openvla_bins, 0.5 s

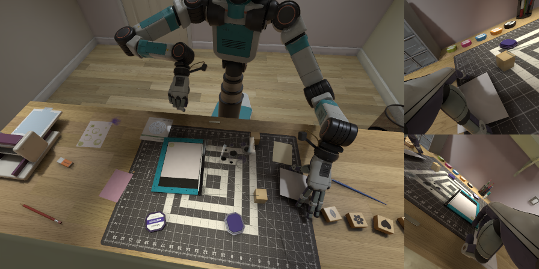R -75 -103 790, 0 76 65, -15 64 -75, 6, tips 17 30 104, 18 66 105, 7 36 86, -9 31 78, -19 32 71. L 319 176 644, -27 52 81, 8 -83 56, 93, tips 17 15 121, 23 -113 115, 4 -149 98, -17 -142 92, -27 -57 107. Camera 1403, -3 -60 -80

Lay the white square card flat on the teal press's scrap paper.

129 129 127 128 128 128 17 128 128 128 128 128 128 128 128 128 128 128 128 128 128 128 130 128 128 128 128 128 255 127 125 128 127 134 131 128 128 128 128 128 128 130 133 127
